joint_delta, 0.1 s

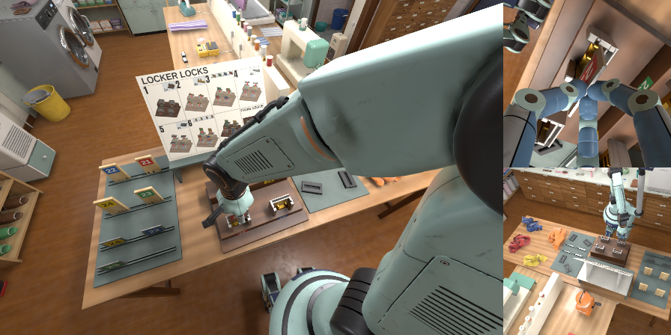R joints -40 6 132 -9 36 35, 250 215 174, 1 0 -100, 98 22 1, 1, tips 0 -9 147, 6 5 146, -7 5 146. Torso joints 280. Base. Camera 42 200 715, 55 -8 -83, -14 -99 0

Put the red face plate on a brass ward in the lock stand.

R505515490515508483499t500514493i496493497m504493497
